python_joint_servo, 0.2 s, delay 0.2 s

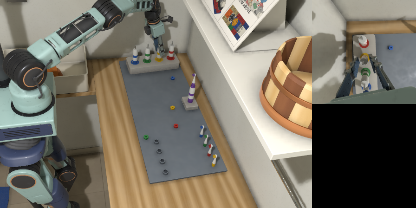R joints -32 73 26 43 -37 56 40, 615 468 110, 24 7 -97, 26 -97 0, 37. Torso joints 434. Base. Camera 204 -951 1132, 20 69 -69, 97 -22 6
arm.servo_j([-0.557, 1.277, 0.449, 0.750, -0.639, 0.985, 0.704])
arm.gripper.move(0.037)
torso.move(0.434)
base.move(0.000, 0.000, 0.000)

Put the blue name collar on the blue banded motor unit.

arm.servo_j([-0.554, 1.221, 0.456, 0.755, -0.621, 1.034, 0.690])
